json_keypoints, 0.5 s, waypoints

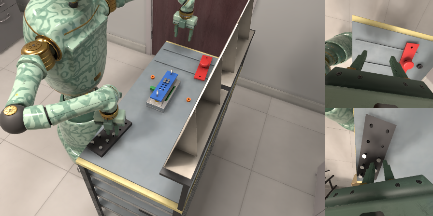R 443 -309 70, 0 1 -100, 93 36 0, 24. L 484 332 129, -1 -1 -100, 100 -1 -1, 65. Base. Camera 845 -808 984, -23 59 -77, 91 41 4
{"right": {"points": [443.0, -309.8, 189.5, 422.2, -317.1, 69.6, 462.8, -301.4, 69.5]}, "left": {"points": [485.0, 333.4, 248.7, 527.0, 331.9, 128.5, 441.6, 332.8, 129.0]}, "base": [0.0, 0.0, 0.000]}

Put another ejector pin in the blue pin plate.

{"right": {"points": [444.1, -309.6, 168.1, 423.3, -316.9, 48.2, 463.9, -301.2, 48.1]}, "base": [0.1, 0.0, 0.000]}
